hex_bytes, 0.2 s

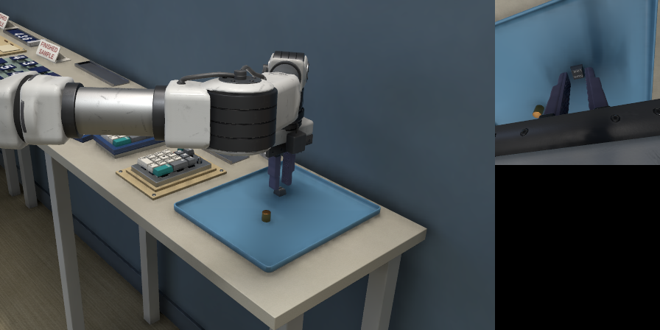R 83 559 1047, 0 100 0, 78 0 63, 22. Base. Camera 593, 1 45 89, 100 -3 0

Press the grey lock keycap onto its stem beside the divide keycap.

7FF7FF837800800800CC8800800800
